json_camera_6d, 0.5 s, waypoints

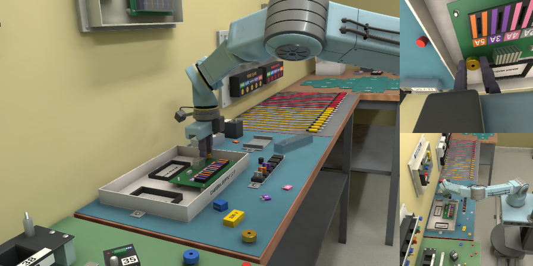R 22 48 962, 5 96 27, -47 26 -84, 22. Base. Camera 342, -6 -96 -27
{"arm": {"position": [0.022, 0.048, 0.962], "rotation": [0.883, 0.083, -0.462, -0.466, 0.263, -0.845], "gripper": 0.022}, "base": [0.000, 0.000, 0.000]}

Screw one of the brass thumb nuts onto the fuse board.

{"arm": {"position": [0.020, 0.047, 0.966], "rotation": [0.978, 0.005, -0.206, -0.200, 0.275, -0.940], "gripper": 0.037}, "base": [0.000, -0.001, 0.000]}
